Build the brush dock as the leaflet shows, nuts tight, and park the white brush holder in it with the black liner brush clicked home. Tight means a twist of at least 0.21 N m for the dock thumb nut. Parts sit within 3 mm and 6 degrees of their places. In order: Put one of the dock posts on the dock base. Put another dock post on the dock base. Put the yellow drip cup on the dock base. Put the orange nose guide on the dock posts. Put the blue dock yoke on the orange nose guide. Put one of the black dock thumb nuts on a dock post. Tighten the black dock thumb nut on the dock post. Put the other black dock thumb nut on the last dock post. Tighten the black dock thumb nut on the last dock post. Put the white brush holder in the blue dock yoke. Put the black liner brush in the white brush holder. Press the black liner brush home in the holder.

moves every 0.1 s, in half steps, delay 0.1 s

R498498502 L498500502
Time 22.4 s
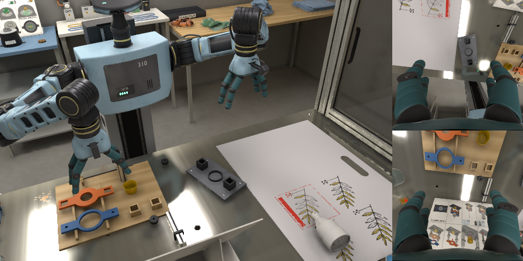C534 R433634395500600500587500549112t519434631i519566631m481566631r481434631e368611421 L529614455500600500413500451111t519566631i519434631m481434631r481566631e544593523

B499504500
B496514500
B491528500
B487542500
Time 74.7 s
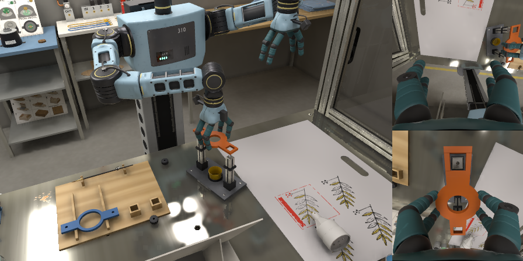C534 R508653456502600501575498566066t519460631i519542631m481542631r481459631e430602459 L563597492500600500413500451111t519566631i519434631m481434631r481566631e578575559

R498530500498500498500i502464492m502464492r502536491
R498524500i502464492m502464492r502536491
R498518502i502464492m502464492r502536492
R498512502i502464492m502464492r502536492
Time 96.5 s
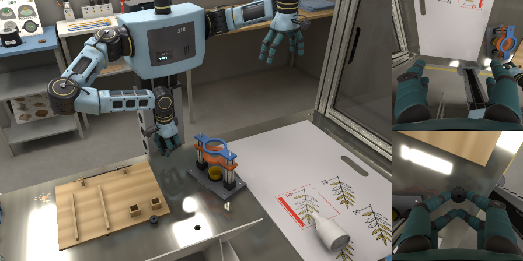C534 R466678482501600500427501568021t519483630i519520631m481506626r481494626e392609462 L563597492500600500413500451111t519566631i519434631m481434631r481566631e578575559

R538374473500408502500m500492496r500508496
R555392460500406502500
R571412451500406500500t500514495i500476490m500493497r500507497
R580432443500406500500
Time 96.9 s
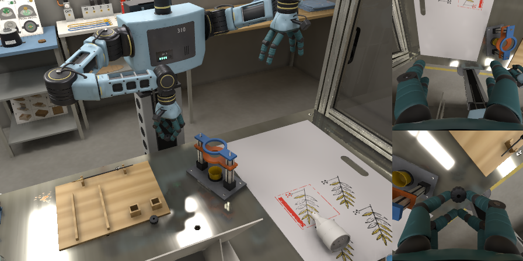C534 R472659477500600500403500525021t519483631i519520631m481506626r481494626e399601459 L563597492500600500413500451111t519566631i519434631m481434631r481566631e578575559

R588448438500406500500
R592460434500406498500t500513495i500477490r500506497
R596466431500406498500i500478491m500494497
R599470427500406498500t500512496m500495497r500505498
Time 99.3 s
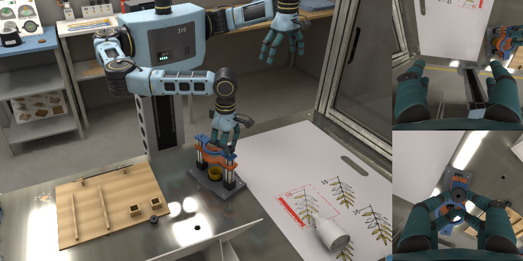C534 R516652445501600501445501416021t519483631i519520631m481506627r481494627e440598461 L563597492500600500413500451111t519566631i519434631m481434631r481566631e578575559

R498508502
R498506502
hold
hold
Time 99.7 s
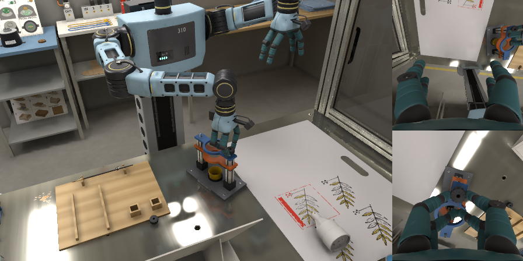C534 R516654445502600501445501417021t519483631i519520631m481506627r481494627e440599461 L563597492500600500413500451111t519566631i519434631m481434631r481566631e578575559

hold
hold
hold
R496500500
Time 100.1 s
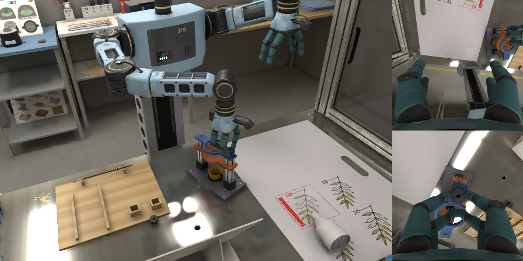C534 R516654445502600500445501417021t519483631i519520631m481506627r481494627e440599461 L563597492500600500413500451111t519566631i519434631m481434631r481566631e578575559

hold
hold
R496502502
R496504502
R496506502
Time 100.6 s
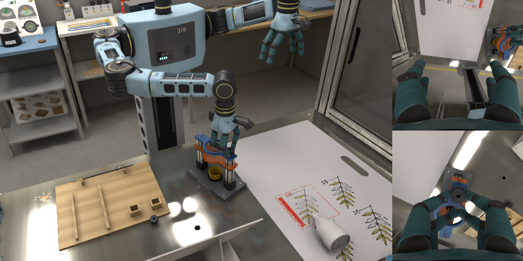C534 R515654445502600500445501417021t519482631i519520631m481506627r481494627e439599461 L563597492500600500413500451111t519566631i519434631m481434631r481566631e578575559

R498504502500508500500
R502502506500546500500
R509500511500592500500
R515500513500628500500
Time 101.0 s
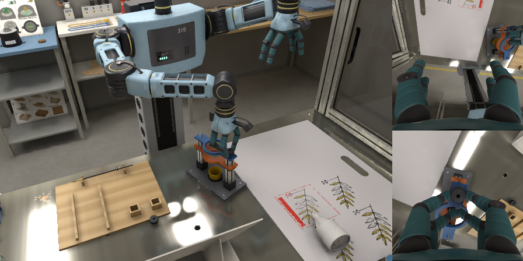C534 R516655446502600500430501429021t518482631i519520631m481506627r481494627e440599462 L563597492500600500413500451111t519566631i519434631m481434631r481566631e578575559

R519500511500644500500
R520500507502650500500
R522500503502652500500
R520500497502652500500
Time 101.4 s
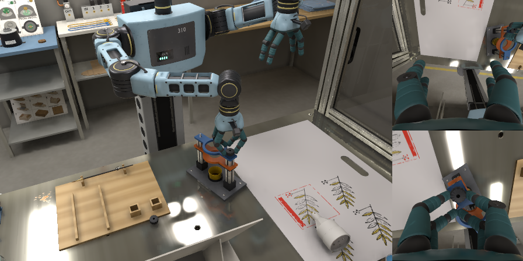C534 R519655447501600500400501491021t518482631i519520631m481506627r481494627e443600463 L563597492500600500413500451111t519566631i519434631m481434631r481566631e578575559

R520500493500652500500
R515500489500652500500
R513500485500652500500
R509500481502652500500
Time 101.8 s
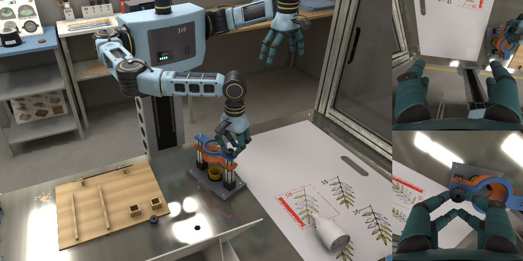C534 R523655445501600500434501575021t518482631i519520631m481506627r481494627e448600466 L564597492500600500413500451111t519566631i519434631m481434631r481566631e578575559

R505500478502652500500
R501500478502652500500
R495500478500650500500
R491500479500650500500
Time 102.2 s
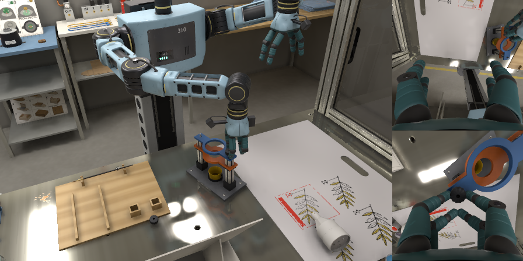C534 R524655441501600500512499599021t518482631i519520631m481506627r481494627e451600467 L564597492500600500413500451111t519566631i519434631m481434631r481566631e578575559

R485500481500652500500i500478491
R481502483500652500500
R477502488502652500500
R475502492502652500500
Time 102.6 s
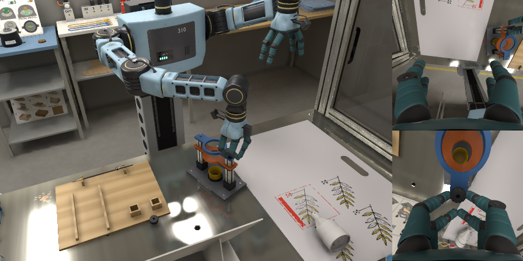C534 R522655438501600500582499558021t518482631i519520631m481506627r481494627e450600466 L563597492500600500413500451111t519566631i519434631m481434631r481566631e578575559

R474502494502644500500
R480502497500606500500
hold
hold
